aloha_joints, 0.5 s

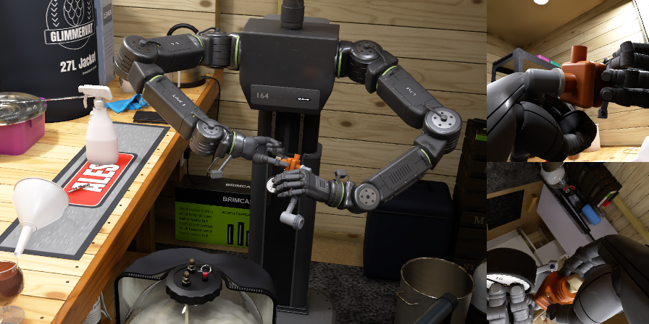R joints 101 34 -122 100 11 42 -39, 470 44 1090, 34 94 -5, -88 30 -38, 30, tips 13 18 104, 20 60 105, 6 61 105, -8 35 48, -18 34 43. L joints 65 46 -93 91 -148 -42 -113, 508 29 1051, -5 -95 -32, -50 30 -81, 14, tips 18 -24 105, 18 -51 106, 4 -50 104, -10 -46 101, -23 -47 92. Torso joints 779. Camera 1878 141 1762, -89 -13 -43, -16 99 3
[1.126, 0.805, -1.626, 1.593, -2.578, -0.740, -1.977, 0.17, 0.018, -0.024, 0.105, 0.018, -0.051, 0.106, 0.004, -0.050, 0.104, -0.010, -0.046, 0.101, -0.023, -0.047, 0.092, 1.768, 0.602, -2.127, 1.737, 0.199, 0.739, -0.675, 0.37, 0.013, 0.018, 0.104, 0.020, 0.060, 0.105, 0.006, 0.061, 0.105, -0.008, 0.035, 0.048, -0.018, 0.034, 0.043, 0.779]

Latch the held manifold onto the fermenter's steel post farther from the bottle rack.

[1.127, 0.806, -1.626, 1.598, -2.577, -0.733, -1.980, 0.01, 0.019, -0.058, 0.088, 0.016, -0.028, 0.095, 0.004, -0.047, 0.104, -0.009, -0.043, 0.100, -0.023, -0.048, 0.092, 1.738, 0.581, -2.100, 1.721, 0.209, 0.717, -0.695, 0.19, 0.016, 0.052, 0.091, 0.018, 0.042, 0.099, 0.005, 0.043, 0.098, -0.008, 0.035, 0.048, -0.017, 0.034, 0.044, 0.779]
